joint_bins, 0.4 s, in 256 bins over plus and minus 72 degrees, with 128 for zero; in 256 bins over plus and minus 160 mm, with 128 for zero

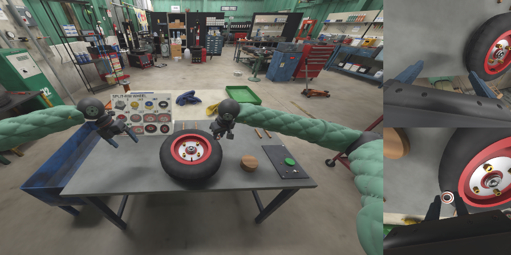R joints 69 51 -72 129 -114 93 53, 646 -170 953, 26 2 -96, -33 94 -7, 31. L joints 74 72 -76 126 -83 76 48, 603 302 968, 0 -34 -94, -6 -94 34, 110. Torso joints 657. Base. Camera 147 -3 1427, 77 -4 -63, -5 -100 0

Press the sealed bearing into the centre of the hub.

130 108 126 118 141 137 137 49 128 128 128 128 128 128 128 255 127 128 128 128
